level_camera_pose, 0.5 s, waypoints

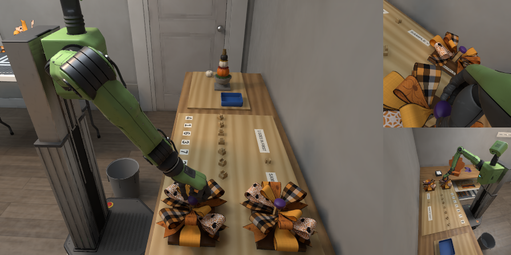R 6 658 608, -1 100 0, 100 1 -7, 29, tips 15 22 125, 24 65 126, 6 67 125, -10 43 56. Base. Camera 1593, 0 54 84, 100 0 0
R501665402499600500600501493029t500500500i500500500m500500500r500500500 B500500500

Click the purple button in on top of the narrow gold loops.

R501665402498600500600502493050t500488500i500517500m500515500r500498504
